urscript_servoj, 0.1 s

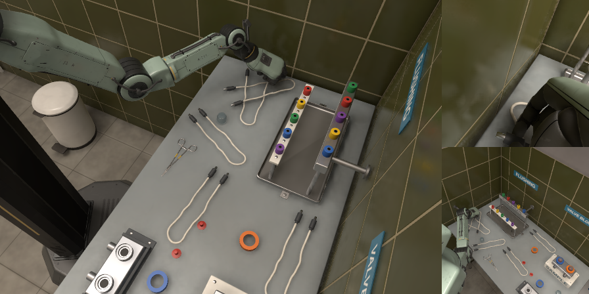R joints -27 34 64 -21 -62 62, 768 306 876, 14 29 -95, 91 -42 0, 0, tips 21 42 128, 24 68 131, 8 53 77, -14 51 69. Torso joints 678. Base. Camera 521 -584 1770, 4 55 -83, 100 -7 0
servoj([-0.4734, 0.5988, 1.1088, -0.3679, -1.0897, 1.0863])
rq_move(255)
set_thumb([0.021, 0.042, 0.128])
set_index([0.024, 0.068, 0.131])
set_middle([0.008, 0.053, 0.077])
set_ring([-0.014, 0.051, 0.069])
set_torso([0.678])
set_base([0.000, 0.000, 0.0000])

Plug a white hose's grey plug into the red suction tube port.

servoj([-0.4627, 0.5836, 1.2287, -0.3462, -1.1810, 1.0361])
set_thumb([0.027, 0.071, 0.109])
set_index([0.031, 0.039, 0.110])
set_middle([0.008, 0.054, 0.076])
set_ring([-0.014, 0.052, 0.067])
set_base([0.000, 0.000, -0.0005])
